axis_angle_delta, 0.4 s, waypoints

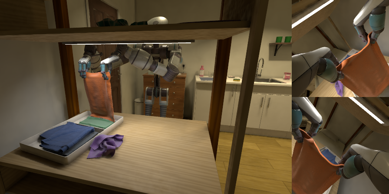R 749 -410 1200, 18 -2 -98, 98 6 18, 0, tips 23 50 154, 30 67 156, 8 60 155. L 769 -215 1199, 16 -2 -99, -90 40 -16, 0, tips 21 -48 154, 28 -66 155, 7 -62 155. Base. Camera 1846 365 1383, -93 -25 -27, -25 97 0

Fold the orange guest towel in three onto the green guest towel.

right position: 2.4 -0.3 -1.6; thumb: 0.2 3.5 -1.6; index: -0.2 -2.4 -1.1; middle: -0.1 -1.1 -0.6
left position: 2.5 -0.2 -1.6; rotation: 0.33 -0.90 -0.29 0.1; thumb: 0.5 -3.6 -1.6; index: 0.1 2.3 -1.1; middle: -0.1 1.3 -0.7
base: 0.0 0.0 0.0
